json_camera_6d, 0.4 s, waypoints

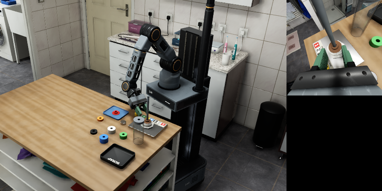R 2 97 1697, 45 80 -38, -84 25 -47, 41. Base. Camera 1001, 3 -87 -49
{"arm": {"position": [0.002, 0.097, 1.697], "rotation": [0.283, -0.539, -0.793, -0.844, 0.252, -0.473], "gripper": 0.041}, "base": [0.000, 0.000, 0.000]}

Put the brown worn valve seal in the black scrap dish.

{"arm": {"position": [0.017, 0.120, 1.678], "rotation": [0.283, -0.535, -0.796, -0.851, 0.242, -0.466], "gripper": 0.041}, "base": [0.000, 0.000, 0.000]}
